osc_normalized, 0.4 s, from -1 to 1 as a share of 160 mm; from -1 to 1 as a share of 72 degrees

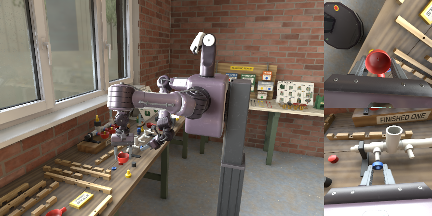R 447 -119 46, 82 0 -57, 0 -100 0, 24. L 428 183 135, 0 0 -100, 90 44 0, 59. Base. Camera -91 1122 692, 31 -91 -27, -95 -32 2

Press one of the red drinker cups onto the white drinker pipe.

[0.143, -0.005, -0.007, 0.000, 0.000, 0.000, 1.00, 0.001, 0.002, -0.001, 0.000, 0.000, 0.000, 0.12, 0.000, 0.000, 0.000]
